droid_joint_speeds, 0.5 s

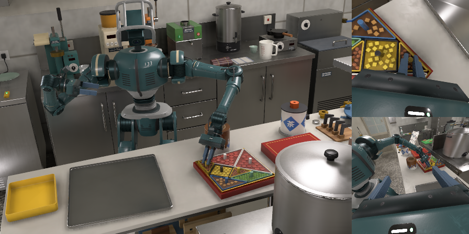R joints 55 43 -18 97 -51 87 -49, 431 -154 385, -13 96 -24, 98 16 10, 110. L joints 87 67 -110 91 -84 29 -12, 564 344 61, 55 -32 -78, -51 -86 -1, 13. Torso joints 426. Base. Camera 2067 320 1008, -90 -6 -43, -4 100 -6

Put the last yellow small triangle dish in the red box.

[0.00, 0.00, 0.00, 0.00, 0.00, 0.00, 0.00, 0.00, -0.03, -0.01, 0.00, -0.02, 0.01, -0.02, -0.03, 1.00, 0.000, 0.000, 0.000, 0.000]
